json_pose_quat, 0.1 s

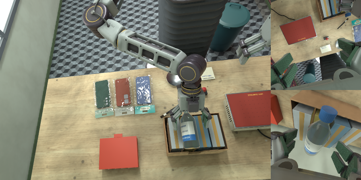R 730 -126 202, 55 0 -84, 1 100 0, 100. L 585 86 396, 0 0 -100, 0 -100 0, 112. Camera 896 -257 897, -43 -9 -90, 5 99 -12
{"right": {"position": [0.730, -0.126, 0.202], "rotation": [0.285, 0.002, 0.958, -0.002], "gripper": 0.100}, "left": {"position": [0.585, 0.086, 0.396], "rotation": [0.001, -1.000, 0.000, 0.001], "gripper": 0.112}}

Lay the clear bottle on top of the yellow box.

{"right": {"position": [0.715, -0.126, 0.233], "rotation": [0.284, 0.002, 0.959, -0.002]}, "left": {"position": [0.584, 0.086, 0.396], "rotation": [0.001, -1.000, 0.000, 0.000]}}
